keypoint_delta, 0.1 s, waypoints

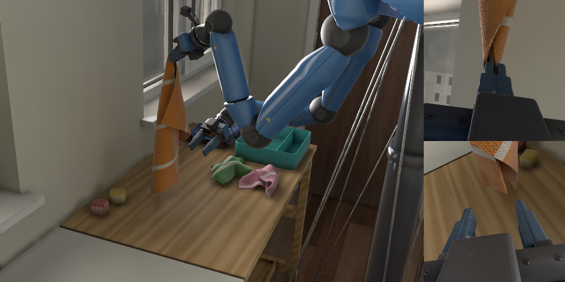R -15 712 1628, -59 49 -64, -73 1 69, 58. L -99 358 1511, -57 57 58, -74 -6 -67, 4. Base. Camera 875, 2 39 92, 100 -4 0

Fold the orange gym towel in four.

R464529489505483489499482482 L501500500503500503496499497 B500500500
